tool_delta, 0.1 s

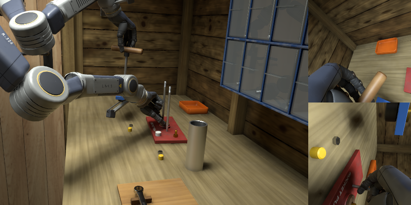R 44 333 952, 73 67 11, -15 0 99, 23, tips 15 20 124, 15 74 126, 6 43 74, -10 40 66, -21 39 60. L -100 94 1050, 0 100 0, -59 0 -81, 19, tips 16 -25 125, 22 -64 124, 5 -54 126, -13 -54 122, -28 -57 109. Base. Camera 377, 1 27 96, 100 -5 0

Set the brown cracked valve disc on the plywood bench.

R502499512500500500499t500500500i501499499m500500500r500500500l501500499 L500500499500500500485t500488497i500501500m500511494r500500500l500500500 B500500500
